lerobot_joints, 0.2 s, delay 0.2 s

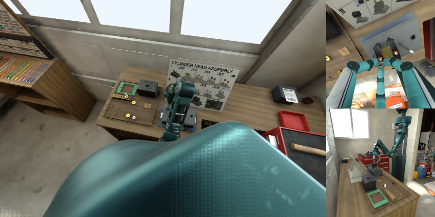R joints 59 18 119 29 -105 150, 323 -312 1030, 0 0 -100, -97 23 0, 16, tips 0 -16 152, 14 8 152, -15 9 152. Torso joints 773. Base. Head -39 61. Camera 80 -42 1650, 37 -30 -88, -63 -77 0
{"j1.pos": 59.4, "j2.pos": 17.9, "j3.pos": 119.1, "j4.pos": 28.6, "j5.pos": -104.8, "j6.pos": 149.6, "grip.pos": 11, "thumb_x.pos": 0.0, "thumb_y.pos": -16.0, "thumb_z.pos": 151.8, "index_x.pos": 14.1, "index_y.pos": 8.1, "index_z.pos": 152.4, "middle_x.pos": -14.7, "middle_y.pos": 8.5, "middle_z.pos": 151.8, "t1.pos": 773.2, "forward.pos": 0.0, "left.pos": 0.0, "turn_left.pos": 0.0, "pan.pos": -39.4, "tilt.pos": 61.3}

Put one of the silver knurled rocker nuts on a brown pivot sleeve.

{"j1.pos": 59.3, "j2.pos": 16.1, "j3.pos": 117.4, "j4.pos": 28.1, "j5.pos": -101.7, "j6.pos": 148.0, "grip.pos": 1, "thumb_x.pos": 0.0, "thumb_y.pos": -12.2, "thumb_z.pos": 150.1, "index_x.pos": 8.9, "index_y.pos": 5.0, "index_z.pos": 150.1, "middle_x.pos": -9.2, "middle_y.pos": 5.8, "middle_z.pos": 149.0, "t1.pos": 773.2, "forward.pos": 0.0, "left.pos": 0.0, "turn_left.pos": 0.0, "pan.pos": -39.3, "tilt.pos": 61.3}
